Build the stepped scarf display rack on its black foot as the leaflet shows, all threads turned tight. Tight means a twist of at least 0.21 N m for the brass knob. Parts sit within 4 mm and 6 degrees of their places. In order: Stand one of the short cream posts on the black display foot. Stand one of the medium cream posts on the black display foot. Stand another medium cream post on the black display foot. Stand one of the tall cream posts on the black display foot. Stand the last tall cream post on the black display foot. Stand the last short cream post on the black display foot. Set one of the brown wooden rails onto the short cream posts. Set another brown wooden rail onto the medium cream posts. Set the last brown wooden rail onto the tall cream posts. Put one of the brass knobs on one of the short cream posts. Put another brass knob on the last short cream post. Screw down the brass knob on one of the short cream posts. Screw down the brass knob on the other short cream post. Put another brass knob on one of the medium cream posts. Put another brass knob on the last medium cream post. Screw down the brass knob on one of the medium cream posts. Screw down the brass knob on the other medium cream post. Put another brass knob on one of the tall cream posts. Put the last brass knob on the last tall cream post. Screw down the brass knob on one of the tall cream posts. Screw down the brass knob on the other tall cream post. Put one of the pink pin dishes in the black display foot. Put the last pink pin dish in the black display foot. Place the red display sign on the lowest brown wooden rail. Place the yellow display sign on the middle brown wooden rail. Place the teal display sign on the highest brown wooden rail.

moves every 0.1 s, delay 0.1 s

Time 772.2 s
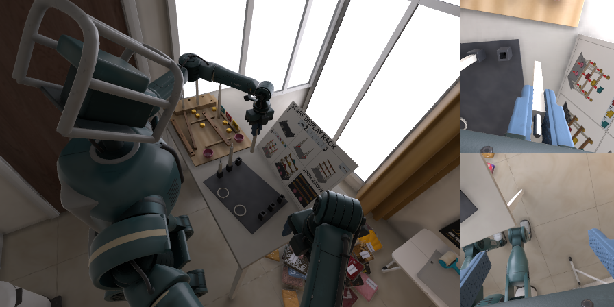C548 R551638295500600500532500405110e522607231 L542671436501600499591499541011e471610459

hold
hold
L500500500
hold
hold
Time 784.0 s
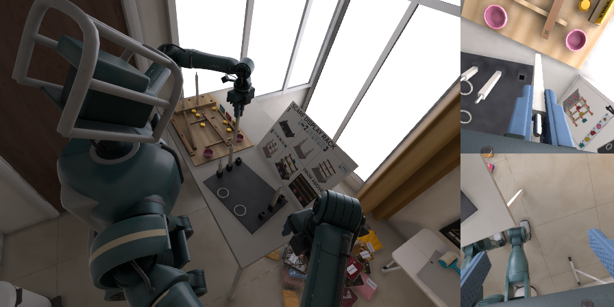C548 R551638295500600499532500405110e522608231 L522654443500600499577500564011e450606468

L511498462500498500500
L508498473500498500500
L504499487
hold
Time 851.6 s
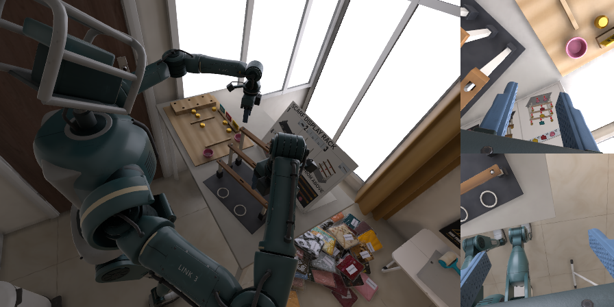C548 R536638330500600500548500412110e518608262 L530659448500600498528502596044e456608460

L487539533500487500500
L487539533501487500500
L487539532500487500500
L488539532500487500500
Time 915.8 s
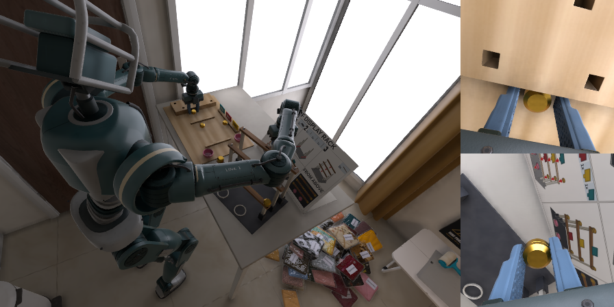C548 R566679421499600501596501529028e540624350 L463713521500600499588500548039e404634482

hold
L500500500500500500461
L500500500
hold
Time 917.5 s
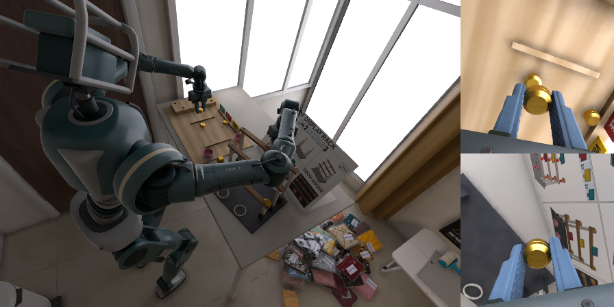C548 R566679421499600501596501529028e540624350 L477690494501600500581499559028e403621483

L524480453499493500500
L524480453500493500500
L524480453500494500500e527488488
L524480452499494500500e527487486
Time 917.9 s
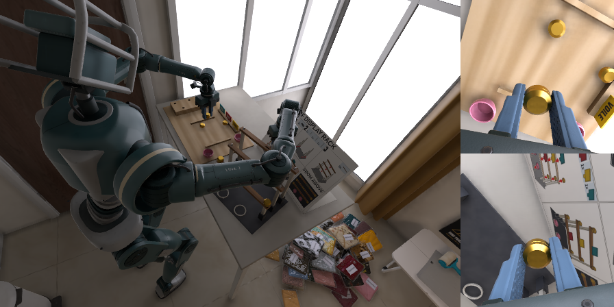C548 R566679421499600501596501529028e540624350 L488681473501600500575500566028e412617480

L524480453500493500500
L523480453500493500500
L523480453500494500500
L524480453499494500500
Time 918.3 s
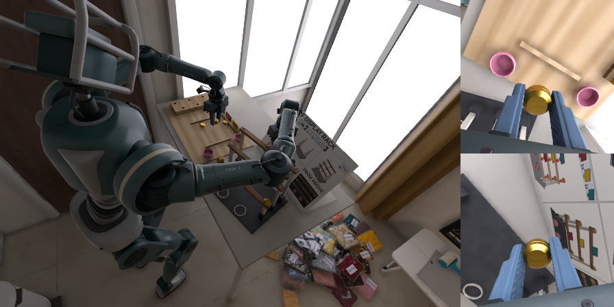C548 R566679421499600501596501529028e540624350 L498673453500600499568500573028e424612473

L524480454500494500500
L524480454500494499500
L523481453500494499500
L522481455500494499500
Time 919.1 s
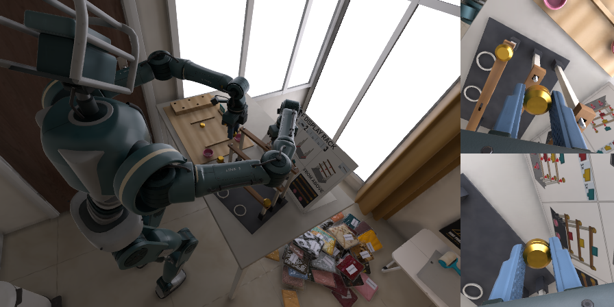C548 R566679421499600501596501529028e540624350 L516658418500600499555501583028e446605450

hold
hold
hold
L500508500
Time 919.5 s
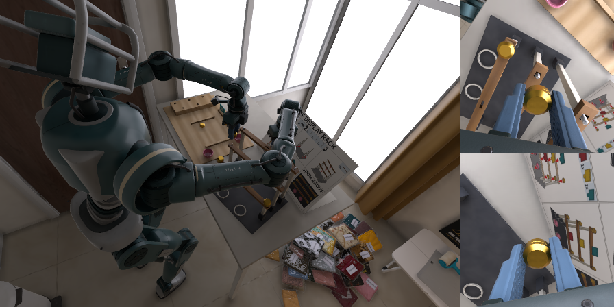C548 R566679421499600501596501529028e540624350 L516658418500600499555501583028e447605449

L501515500
L502519500
L502518500
L499515500
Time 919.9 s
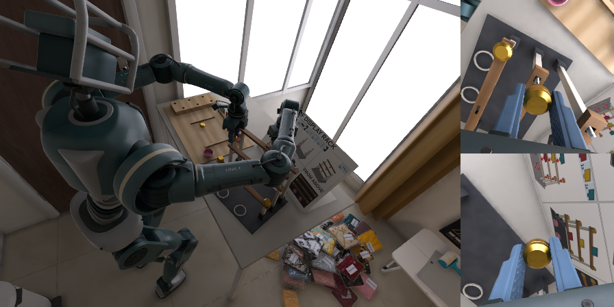C548 R566679421499600501596501529028e540624350 L516665418500600499555501583028e447607449

L498511500
L497508501
L498506501
L499506501
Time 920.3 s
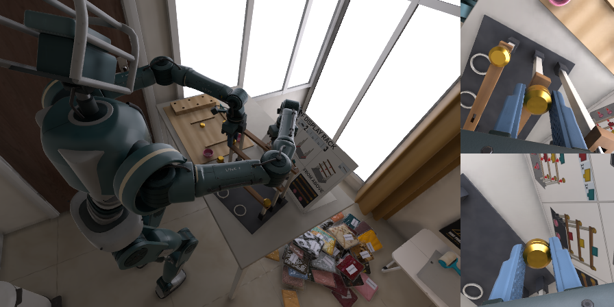C548 R566679421499600501596501529028e540624350 L516669418500600499555501583028e447610450

L500507500
hold
hold
hold
R499489493500498500500
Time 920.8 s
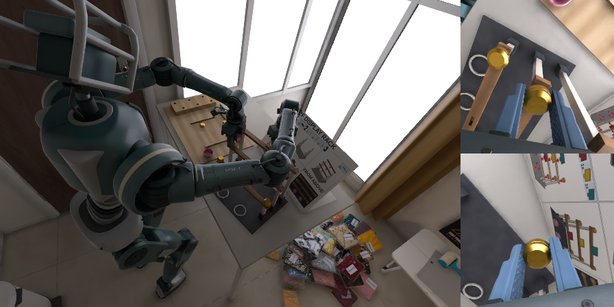C548 R566678421499600501596500529028e540624350 L515671418500600499555501583028e447611450

R499476485500496500500
R499464478500495500500
R498460474499495500500
R498458472499494500500
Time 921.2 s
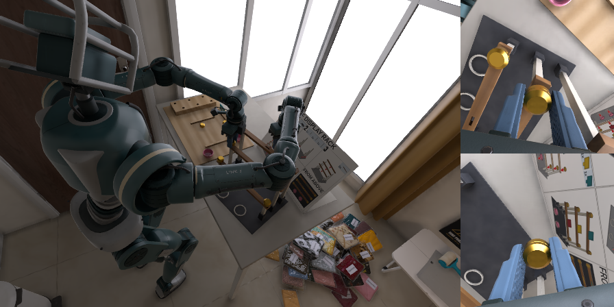C548 R565669416499600502594500534028e542621344 L516671418500600499555501583028e447611450

R498461470500493501500
R497473463500491501500e501489465
R496486455499489500500
R496496450499488500500
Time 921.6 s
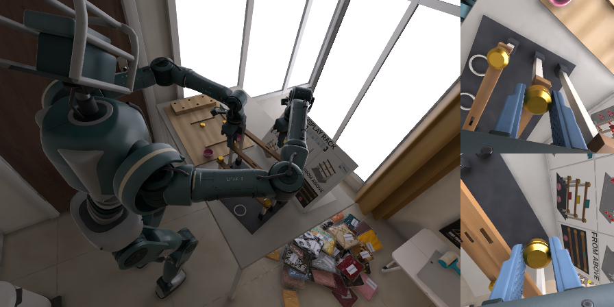C548 R564654402499600502590500544028e543615331 L515671418500600499555501583028e447611450

R496500449500488501500
R497504450500489501500
R497508453499489501500
R497514464499491500500
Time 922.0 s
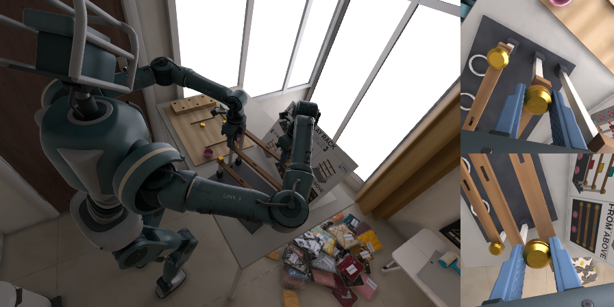C548 R563653380500600502581499559028e540616311 L516671418500600499555501583028e447611450

R498518476500494500500
R499513488
hold
hold
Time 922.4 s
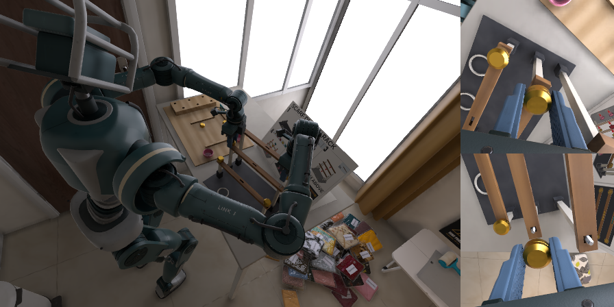C548 R562659369500600501575499566028e536618299 L516671418500600499555501583028e447611450

hold
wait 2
R501500502
hold
hold
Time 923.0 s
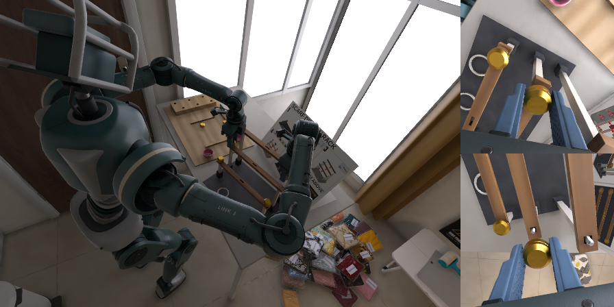C548 R562659369500600501575499566028e536618299 L516671418500600499555501583028e447611450

hold
R499508498
R498516497
R498519496
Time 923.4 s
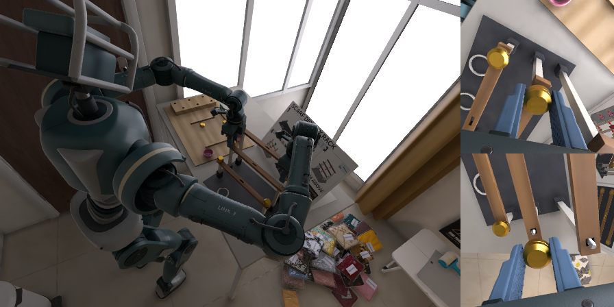C548 R562661369500600501575499566028e536618299 L516671418500600499555501583028e447611450

R499518496
R498515498
R498512500
R499508502
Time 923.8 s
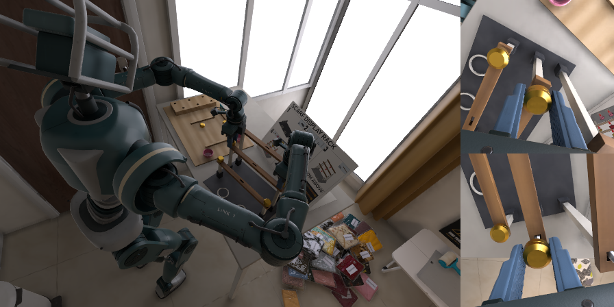C548 R561668367500600501575499566028e535620297 L516671418500600499555501583028e447611450

R499506502
R500506502
R500507501
hold
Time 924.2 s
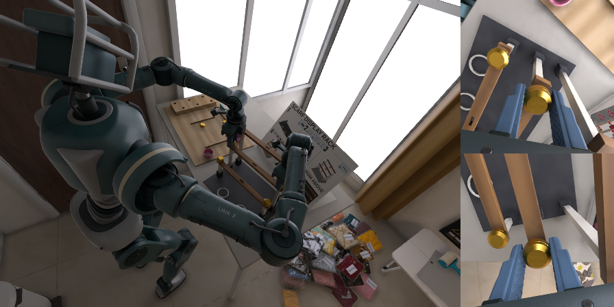C548 R561671368500600501575499566028e535621297 L516671418500600499555501583028e447611450

hold
hold
R500503500500521500500 L500502500500516500500
R500503500500543500500 L500502500500531500500
R501503500500551500500 L500502500500537500500
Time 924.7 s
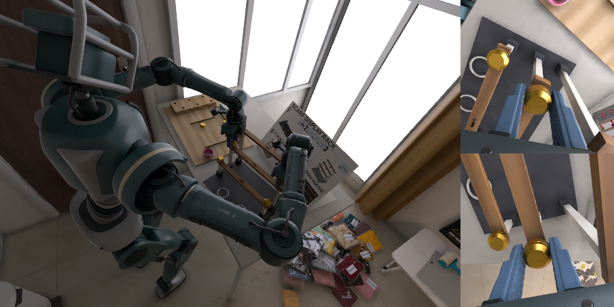C548 R560672368500600501582499557028e535621297 L515671418500600499562501578028e447611450

R501503499500552501500e501498500 L500502500500538500500
R500503499500553500500 L501502500500538500500
R500503499499553500500 L501502500500538500500
R500503500499553500500 L501502500500539500500
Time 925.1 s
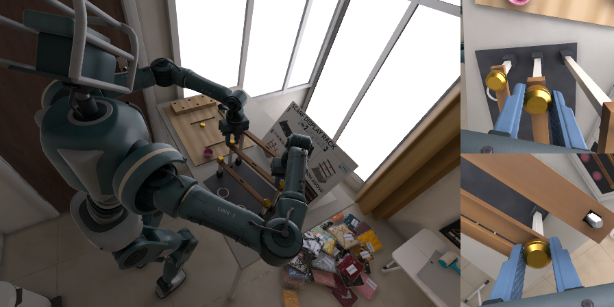C548 R560672368500600501599500484028e535620297 L515671418500600499594500534028e447612450

R500503500499553500500 L500502500500539500500
R500503499500553500500 L500502500500538500500
R500502499500553500500 L500502500500538500500
R500502499500553501500e501497500 L500502500500538500500
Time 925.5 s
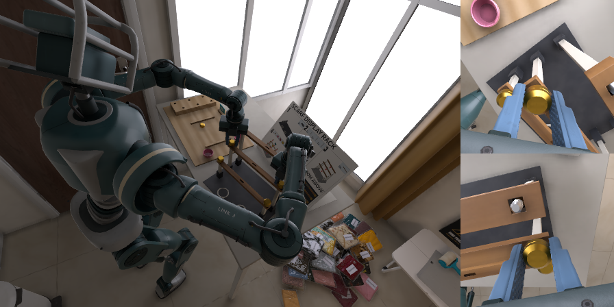C548 R561672368500600501559501419028e535621297 L515671418500600499598500478028e447613450

R500502500499552501500 L500502500500538500500
R500502500499553500500 L500502500500538500500
R500502499500553500500 L500502500500538500500
R500502499500553500500 L500502500500538500500
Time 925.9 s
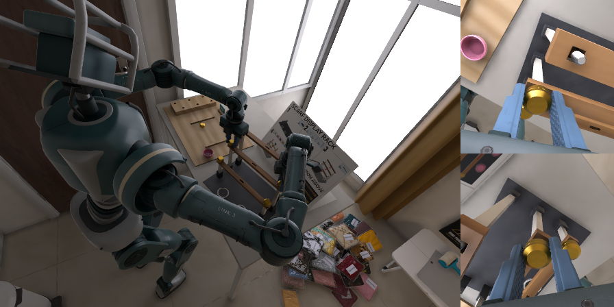C548 R561672368500600501485501401028e536621298 L515671418500600499571499430028e447614450

R500502500499552500500 L500502500500538500500
R500502500499552500500 L500502500499538500500
R500502499500553500500 L500502500499538501500
R500502499500553500500e501497500 L500502499500538501500
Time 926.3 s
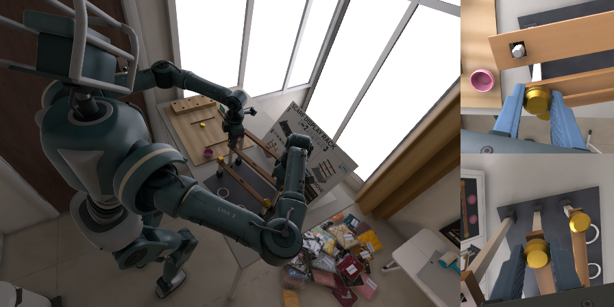C548 R561672368500600501420501441028e536621297 L515671418501600499523499403028e447614451

R500502500500549501510 L500502499500536500510
R500502500500531501509 L500502499500523500508
hold
hold
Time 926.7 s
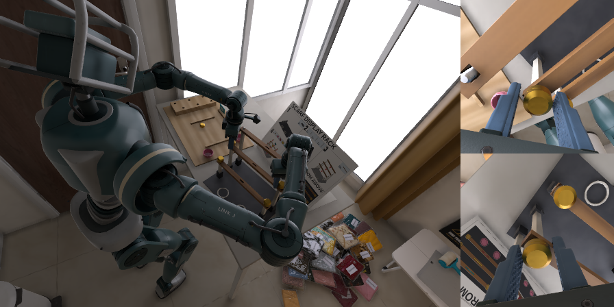C548 R561672368499600501400499501037e535621297 L516672418500600499476499403038e447615450

R500500500500496500500 L500500500500496500500
R500500500500477500500 L500500500500477500500
R500500500500457500500 L500500500500457500500
R500500500500447500500 L500500500500447500500
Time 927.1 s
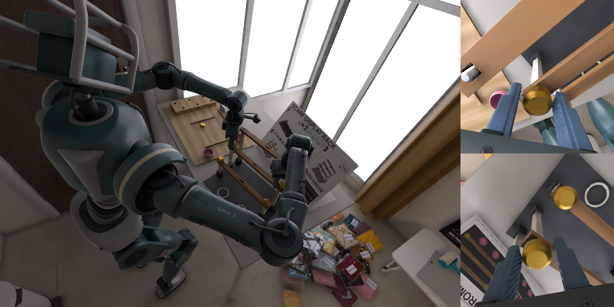C548 R561672368499600501401500489037e535621297 L516672418500600499489499401036e447615450

R500500500500445500500 L500500500500445500500
R500500500500446500500 L500500500500445500500
R500500500500445500500 L500500500500445500500
R500500500500445500500e501496500 L500500500499445500500
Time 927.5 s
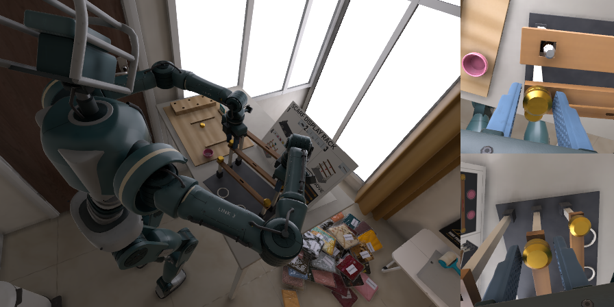C548 R561672368500600501439501421037e535621297 L516671418500600499564499423036e447614450

R500501500500445500500 L500500500499445500500
R500500500500445500500 L500500501500445500500
R500501499500445501500 L500500500500446501500e501494498
R500500500500445501500 L500500500500446501500
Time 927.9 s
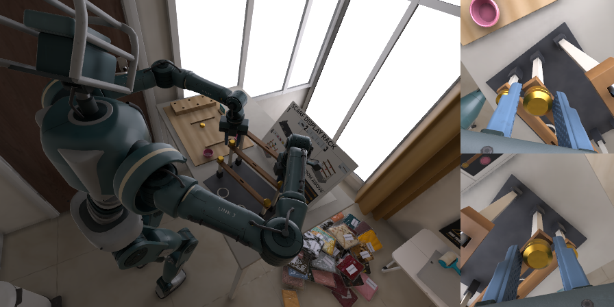C548 R561672368500600501517501401037e535620297 L516671418500600499600500495036e447613450

R500500500500446500500 L500500500500445500500
R500500500500445500500 L500500500500444500500
R500500500500445500500 L500500500500445500500
R500500500500446500500 L500500500501446500500
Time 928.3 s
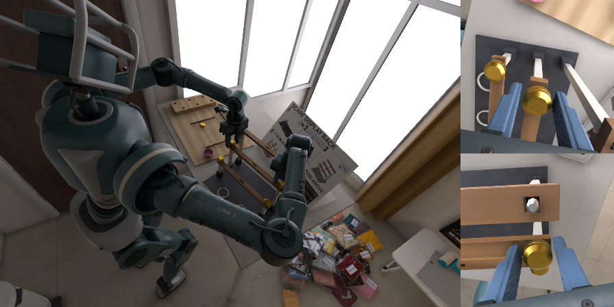C548 R561672368500600501584501445037e535621297 L515671418500600499571501570036e447611450

R500500500500445500500 L500500500501445500500
R500500500500445500500e501497500 L500500500500445500500
R500500500500445500500 L500500500500445500500
R500499500500445500500 L500500501500445500500
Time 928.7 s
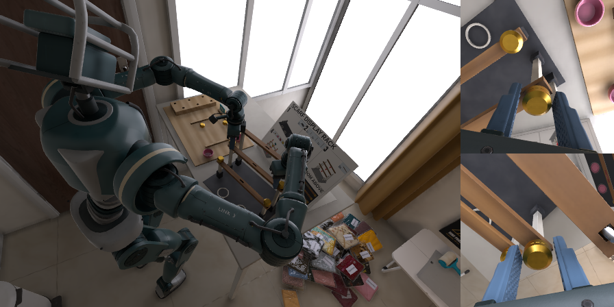C548 R561672368500600501597500524037e536621297 L516671418500600499498501600036e447610449

R500500500500445501500 L500500500500445500500
R500500500500445501500 L500500500500445501500
R500500500500445500500 L500500500500445501500
R500501500500445500500 L500500500500445500500
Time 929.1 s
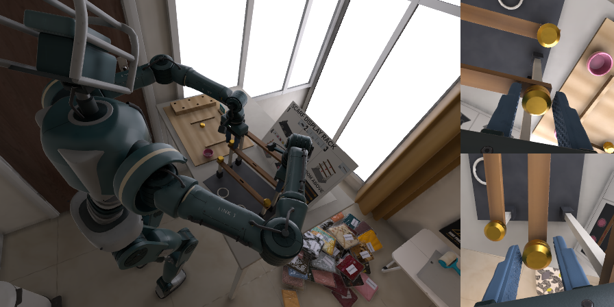C548 R561672368499600501548500587037e536621298 L515671418500600499425501566036e447608449

R500500500500445500500 L500500500500445500500
R500500500501445500500e500497499 L500500501500445500500e500492498
R500500500501446500500 L500500500500446500500
R500500500500445500500 L500500499500445500500
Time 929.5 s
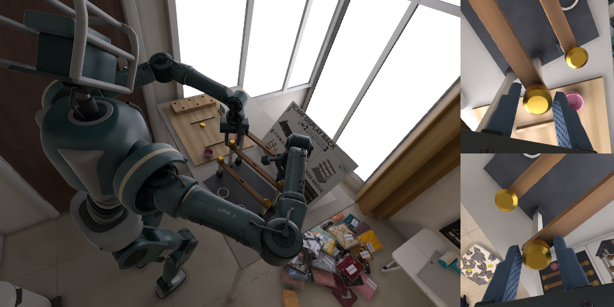C548 R561672368500600501469499595037e536621297 L516672418500600499400500490036e447606448

R500500500500448500500 L500500500500449501500
R500500500500468501500 L500500501500468500500
R500500499500489500500 L500500500500488500500
R500500500500498500500
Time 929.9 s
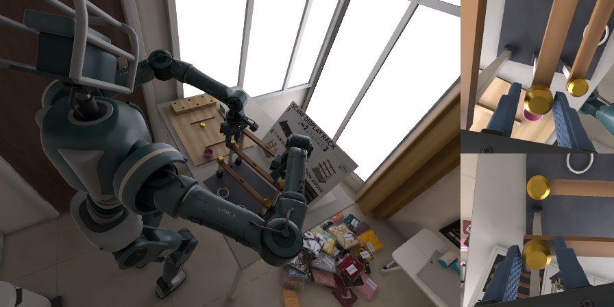C548 R561672368500600501416499554037e536621297 L516672418500600499429499430036e447603447

R500500500500500500463 L500500500500500500464
hold
L500500500
hold
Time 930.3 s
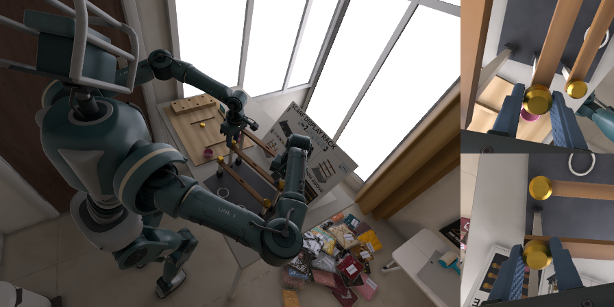C548 R561672368500600501415499553029e535621297 L516672418500600499430499428029e447603447

hold
hold
R500500500500523500500 L500500500500523500500
R500500500500546500500 L500500500500546500500
R500500500500554500500 L500500500500555500500
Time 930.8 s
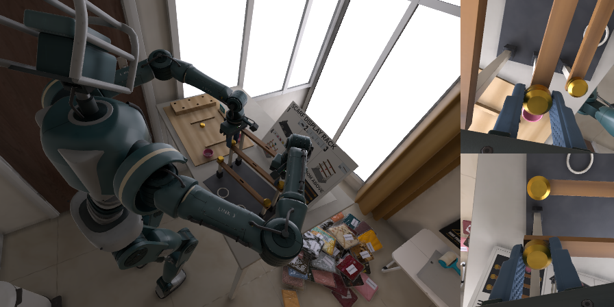C548 R561672368500600501423499563028e535621297 L515672418500600499422499438028e447604448

R500500500500554500500e501497500 L500500500500555500500
R500500500499555500500 L500500500500555500500
R500500500499555500500 L500500500500555500500
R500500500499555500500 L500500500500555500500
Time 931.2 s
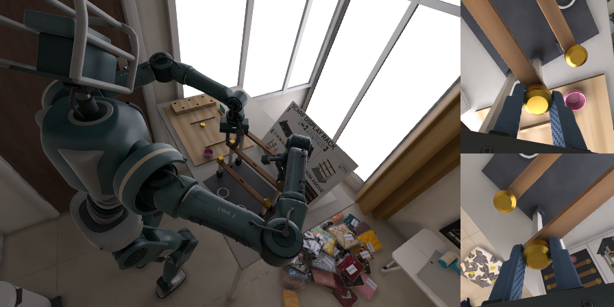C548 R561672368500600501493499600028e535620297 L516672418500600499401500515028e447606448

R500500500499556500500 L499500500500555500500
R500500500499555500500 L499500500500555500500
R500500499499555500500 L499500500500555500500
R499500499499555500500e501497500 L500500500500554500500
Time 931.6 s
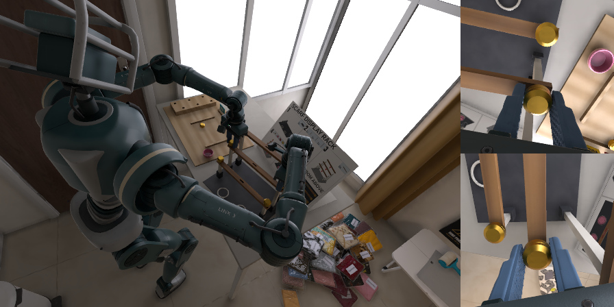C548 R561672368500600501569499573028e536621297 L516672418500600499444501583028e447609449

R499500499499555500500 L500500500500555500500
R500500500500555500500 L500500500500555500500
R500500500500555500500 L499500500500555500500
R500500500500555500500 L499500500500555500500
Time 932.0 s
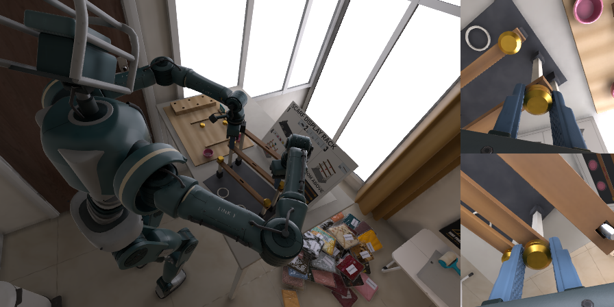C548 R561672368500600501600500499028e535621297 L516672418500600499523501597028e447611450

R500500500500554500500 L500500500500555500500
R500500500500554500500 L500500500500554500500
R500500500500555500500e501497500 L500500500500555500500
R500500500500555500500 L500500500500555500500
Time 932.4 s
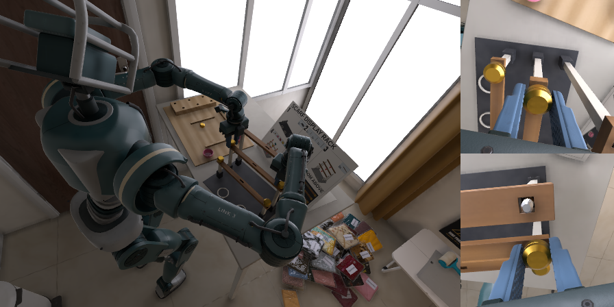C548 R561672368500600501568501427028e535621297 L516672418500600499587500550028e447612450

R500500500500555500500 L500500500500555500500
R500500500499555500500 L500500500500555500500
R500500500499555500500 L500500500500555500500
R499500500499555500500 L500500500500555500500
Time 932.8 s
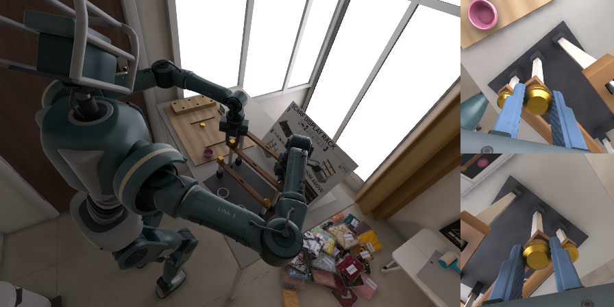C548 R561672368500600501492501400028e535621297 L516672418500600499595500470028e447614450

R499500500500555500500 L500499500500555500500
R500499500500555500500 L500499500500555500500
R500499500499555500500e501497500 L500499500500555500500
R500499500499555500500 L500499500500555500500
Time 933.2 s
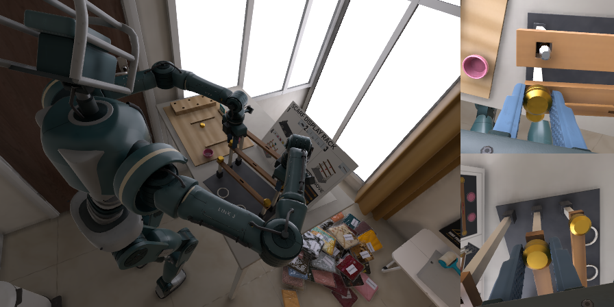C548 R561672368500600501422501438028e535621297 L516672418500600499543499410028e447615450

R499499500500551500510 L500499500499551500510
R499499500500532500509 L500499500500532500508
R500500500500512500500 L499500500500512500500
hold
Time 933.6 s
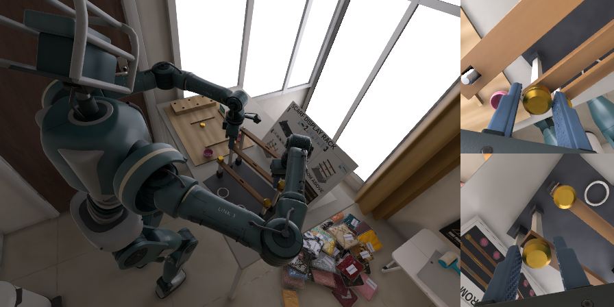C548 R560672368500600501400500501037e535621297 L516671418500600499477499403037e447615450

R500501500500496500500 L500500500500496500500
R500500499500477500500 L500500500500477500500
R500500499500457500500 L500500500500456500500
R500500500500447500500 L500500500500447500500
